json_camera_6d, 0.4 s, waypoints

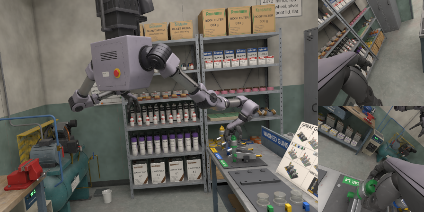R 447 208 1547, 7 99 13, -96 3 28, 44, tips 15 17 124, 23 75 126, 5 75 126, -11 40 66, -27 38 59. L -190 28 1922, 8 99 13, -64 15 -76, 96, tips 15 12 123, 26 -105 124, 5 -106 125, -16 -106 122, -40 -102 103. Base. Camera 583, -8 -99 -13
{"right": {"position": [0.447, 0.208, 1.547], "rotation": [-0.274, 0.145, -0.951, -0.959, 0.033, 0.282], "gripper": 0.044, "thumb": [0.015, 0.017, 0.124], "index": [0.023, 0.075, 0.126], "middle": [0.005, 0.075, 0.126], "ring": [-0.011, 0.040, 0.066], "little": [-0.027, 0.038, 0.059]}, "left": {"position": [-0.190, 0.028, 1.922], "rotation": [0.769, 0.023, -0.639, -0.635, 0.149, -0.758], "gripper": 0.096, "thumb": [0.015, 0.012, 0.123], "index": [0.026, -0.105, 0.124], "middle": [0.005, -0.106, 0.125], "ring": [-0.016, -0.106, 0.122], "little": [-0.040, -0.102, 0.103]}, "base": [0.000, 0.000, 0.000]}

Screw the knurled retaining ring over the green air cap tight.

{"right": {"position": [0.448, 0.209, 1.546], "rotation": [-0.642, 0.147, -0.752, -0.762, -0.022, 0.647], "gripper": 0.025, "thumb": [0.016, 0.030, 0.123], "index": [0.022, 0.065, 0.124], "middle": [0.005, 0.067, 0.124], "ring": [-0.011, 0.040, 0.065], "little": [-0.027, 0.038, 0.058]}, "left": {"position": [-0.190, 0.028, 1.922], "rotation": [0.768, 0.023, -0.640, -0.635, 0.149, -0.758], "gripper": 0.096, "thumb": [0.015, 0.012, 0.123], "index": [0.026, -0.105, 0.124], "middle": [0.005, -0.106, 0.125], "ring": [-0.016, -0.106, 0.122], "little": [-0.040, -0.102, 0.103]}, "base": [0.000, 0.000, 0.000]}
